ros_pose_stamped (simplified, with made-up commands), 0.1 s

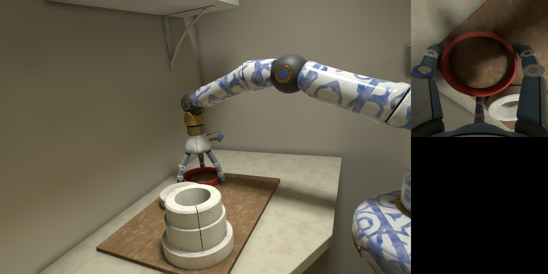R 640 -253 33, 0 0 -100, -20 98 0, 142, tips 0 -82 147, 71 41 147, -70 41 146. Base. Camera 385 602 420, 25 -93 -27, -97 -22 -11
pose: {position: {x: 0.6396, y: -0.2525, z: 0.0328}, orientation: {x: 0.099, y: -0.995, z: 0.002, w: 0.001}}
gripper: {position: 0.1421}
thumb: {thumb_x: 0.0000, thumb_y: -0.0819, thumb_z: 0.1468}
index: {index_x: 0.0711, index_y: 0.0411, index_z: 0.1471}
middle: {middle_x: -0.0703, middle_y: 0.0407, middle_z: 0.1463}
base: {forward: 0.0000, left: 0.0000, turn_left: 0.000}

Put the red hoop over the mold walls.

pose: {position: {x: 0.6396, y: -0.2525, z: 0.0330}, orientation: {x: 0.099, y: -0.995, z: 0.002, w: 0.001}}
gripper: {position: 0.1363}
thumb: {thumb_x: 0.0000, thumb_y: -0.0772, thumb_z: 0.1468}
index: {index_x: 0.0663, index_y: 0.0382, index_z: 0.1470}
middle: {middle_x: -0.0643, middle_y: 0.0371, middle_z: 0.1465}
base: {forward: -0.0002, left: 0.0000, turn_left: 0.000}
